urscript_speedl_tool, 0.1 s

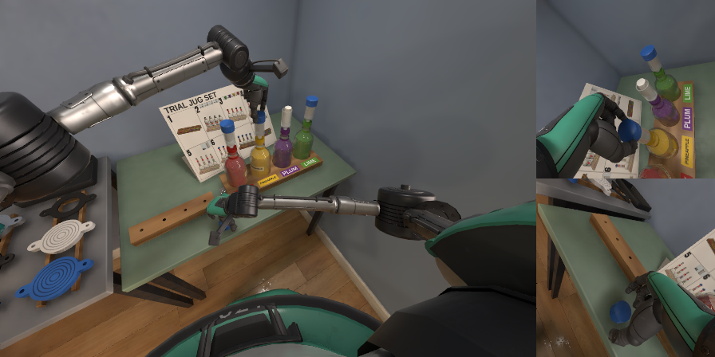R -141 547 259, 0 100 0, -86 0 51, 48, tips 16 4 124, 15 89 125, 6 44 74, -10 40 66, -22 39 60. L -24 302 500, 0 100 1, -35 1 -94, 21, tips 14 -22 124, 14 -69 125, 7 -45 63, -10 -43 56, -22 -42 51. Base. Head -14 48. Camera 577, 1 77 63, 100 -1 0

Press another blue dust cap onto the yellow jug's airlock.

speedl(in_tool([0.000, 0.000, 0.000, 0.00, 0.00, 0.00]), a=5) # right
rq_move(129) # right
set_thumb([0.000, 0.000, 0.000]) # right
set_index([0.000, 0.000, 0.000]) # right
set_middle([0.000, 0.000, 0.000]) # right
set_ring([0.000, 0.000, 0.000]) # right
set_little([0.000, 0.000, 0.000]) # right
speedl(in_tool([0.000, 0.000, 0.000, 0.00, 0.00, 0.00]), a=5) # left
rq_move(240) # left
set_thumb([-0.001, 0.009, 0.005]) # left
set_index([0.000, 0.000, 0.000]) # left
set_middle([0.000, 0.000, 0.000]) # left
set_ring([0.000, 0.000, 0.000]) # left
set_little([0.000, 0.000, 0.000]) # left
set_base([0.000, 0.000, 0.00])
set_head([0.00, 0.00])
